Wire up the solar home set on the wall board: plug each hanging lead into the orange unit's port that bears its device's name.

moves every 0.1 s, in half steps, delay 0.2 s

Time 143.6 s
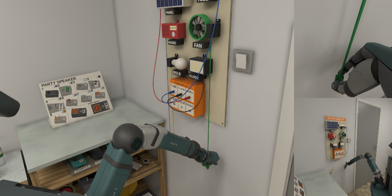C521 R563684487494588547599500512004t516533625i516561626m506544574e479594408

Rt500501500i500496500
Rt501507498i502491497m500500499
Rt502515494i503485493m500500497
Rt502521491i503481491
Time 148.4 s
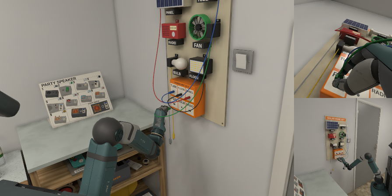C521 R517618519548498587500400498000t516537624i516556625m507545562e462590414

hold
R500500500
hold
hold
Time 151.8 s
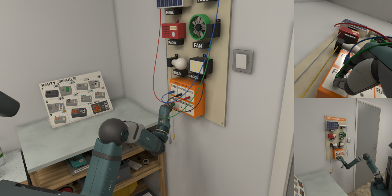C521 R523617523551493586496400494000t516538624i516556626m507545562e466593418

hold
hold
hold
R500500500 B500500500
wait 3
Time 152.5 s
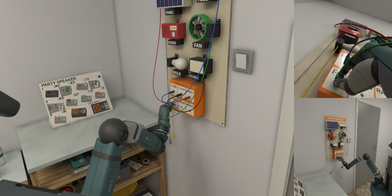C521 R523617523551493586496400494000t516538624i516556626m507545562e466593418

R498500500t503525489i505474488
R498500498t501505499i501495499
Rt500498500i500502500
R498500498t500497500i500503500
Rt500493499i499507499m500500502
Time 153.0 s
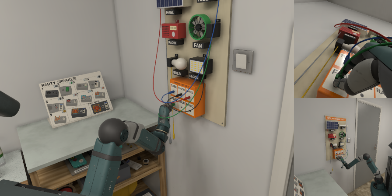C521 R523617523551493586496400494000t515537624i516557626m507545562e466593418

Rt500484500i499515499
Rt500487500i499512499m500499507
Rt500493501i500507500m500497506
Ri500501500m500499508
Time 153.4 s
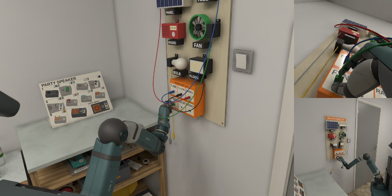C521 R523617522551493586496400494016t515526624i515568625m507545564e465593418

hold
Rm500501504
hold
R502500496
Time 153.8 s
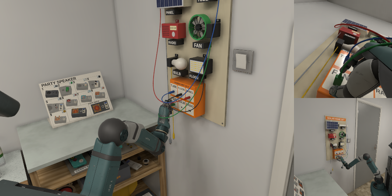C521 R523617522551493586496400494020t515523625i515572625m507543573e465593418

R508498490500502500500
R510502484
R508512478500504500500
R501526474
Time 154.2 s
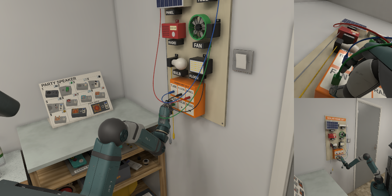C521 R524617521552493585496400494020t515523625i515572625m507544574e466592417

R489544470496502500500
R477564474488504500500
R470578483474506499500
R468582497460510499500
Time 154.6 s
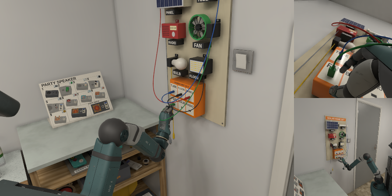C521 R523624515553495584496400496020t515523625i515572625m507544574e466592417

R472570511450510497500
R476554524446508495500
R481538534444506495500
R487530536442504495500
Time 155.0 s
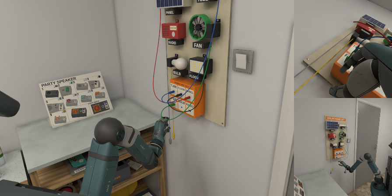C521 R517641516560521577495405530020t515523625i515572625m507544574e462590414

R491522538442500495500
R495518542442498495500
R499516542442496495500
R503514542444494495500
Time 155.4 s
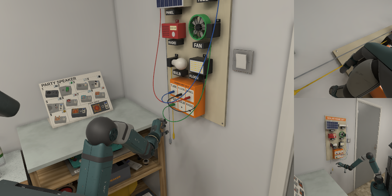C521 R515648523562545564492422562020t515523625i515572625m507544574e458587410

R507514540444492495500
R509514540444490495500
R511514540444488495500
R513514536446488497500
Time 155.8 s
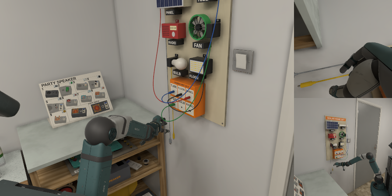C521 R517652532562567541485459590020t515523625i515572625m507544574e458588412

R513514530454488499500
R510510524462488499500
R508508518472490499500
R506506512482494500500
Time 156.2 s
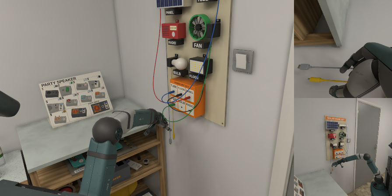C521 R519655537561576523477489597020t515523625i515572625m507544574e461592419

R502502506492498500500
hold
R500500500500500500500
hold
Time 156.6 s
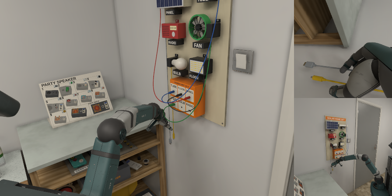C521 R520656539561578517474500596020t515523625i515572625m507544574e463596424

R500506500t500505499i500496500
R502516504
R508532508t500505500i500496500
R514546514498502500500t500501500
